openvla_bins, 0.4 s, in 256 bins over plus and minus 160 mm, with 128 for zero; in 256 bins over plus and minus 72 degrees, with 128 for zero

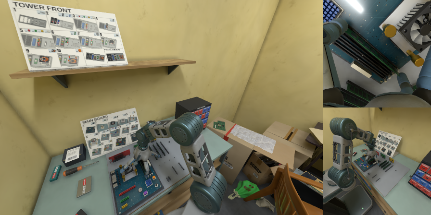R -131 379 711, -13 90 43, -50 -43 75, 130, tips 0 -75 158, 126 0 136, 0 74 157, -126 0 136. Base. Camera 739, 0 -88 -48

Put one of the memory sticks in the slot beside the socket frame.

128 130 129 128 128 128 183 128 128 128 128 128 128 128 128 128 128 128 128 128 128 128
